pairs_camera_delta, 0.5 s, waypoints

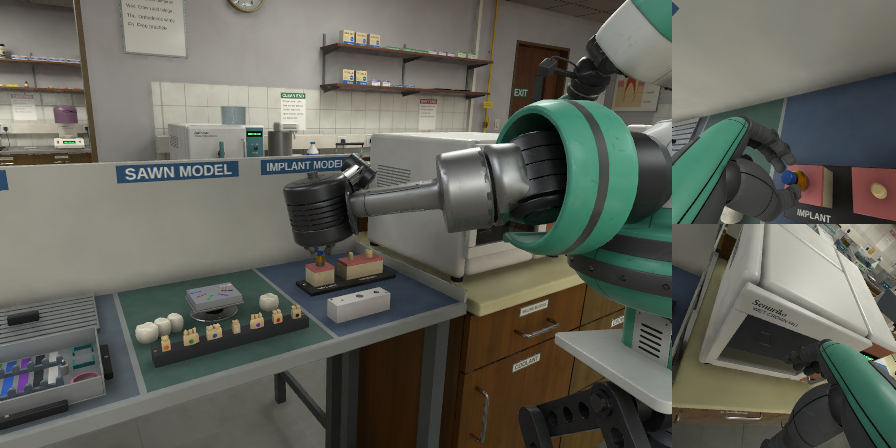R 455 -144 925, -2 97 24, -14 -24 96, 96, tips 15 -12 123, 21 106 124, 4 106 125, -13 107 122, -28 104 102. L -37 59 1047, 0 97 25, 90 11 -43, 20, tips 15 -29 124, 24 -65 126, 7 -64 126, -10 -41 64, -21 -38 58. Base. Camera 411, 2 -97 -24

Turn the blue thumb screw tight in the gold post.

R: position x=+0 y=+0 z=+0 rotation rx=+0.0 ry=+0.0 rz=+0.0 thumb thumb_x=+0 thumb_y=+0 thumb_z=+0 | L: position x=-1 y=+1 z=+1 rotation rx=+0.0 ry=-31.4 rz=-7.8 grip=-20 thumb thumb_x=+0 thumb_y=-4 thumb_z=-1 index index_x=+0 index_y=+13 index_z=+0 middle middle_x=-1 middle_y=+5 middle_z=+0 ring ring_x=+0 ring_y=+1 ring_z=+1 little little_x=+0 little_y=-1 little_z=+2 | base forward=+0 left=+0 turn_left=+0.0
